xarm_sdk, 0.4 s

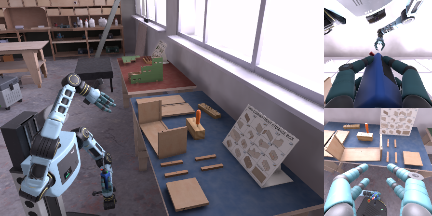R 363 71 1232, 65 36 -67, 48 -88 0, 40, tips 19 -28 130, 19 28 131, -19 28 131, -19 -28 131. L 290 58 771, 0 0 100, 38 -93 0, 15, tips 19 16 129, 19 -15 130, -19 -17 130, -19 18 130. Base. Camera 771 -970 1735, -12 89 -43, 99 13 -1
right.set_servo_cartesian([363.0, 70.5, 1232.2, 179.6, -48.1, 29.1])
right.set_gripper_position(303)
right.move_thumb(19.0, -28.3, 130.5)
right.move_index(18.6, 27.7, 130.7)
right.move_middle(-18.6, 27.8, 130.8)
right.move_ring(-18.6, -28.2, 130.6)
left.set_servo_cartesian([290.3, 58.5, 771.3, -0.2, 0.1, -157.7])
left.set_gripper_position(117)
left.move_thumb(18.8, 16.1, 129.1)
left.move_index(18.6, -15.5, 129.9)
left.move_middle(-18.6, -17.3, 130.0)
left.move_ring(-18.6, 18.1, 130.0)
base.move(0.0, 0.0, 0.0)

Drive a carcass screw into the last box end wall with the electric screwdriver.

right.set_servo_cartesian([363.3, 71.1, 1187.0, 179.7, -48.0, 29.0])
right.set_gripper_position(304)
right.move_thumb(19.0, -28.4, 130.5)
right.move_index(18.6, 27.9, 130.7)
right.move_middle(-18.6, 28.5, 130.8)
right.move_ring(-18.6, -28.4, 130.6)
left.set_servo_cartesian([289.7, 58.7, 726.9, -0.2, 0.2, -157.7])
left.set_gripper_position(4)
left.move_thumb(16.8, -20.1, 105.9)
left.move_index(21.6, 34.5, 72.8)
left.move_middle(-15.6, 33.7, 72.0)
left.move_ring(-15.6, -33.9, 72.0)
base.move(0.0, 0.1, 0.0)
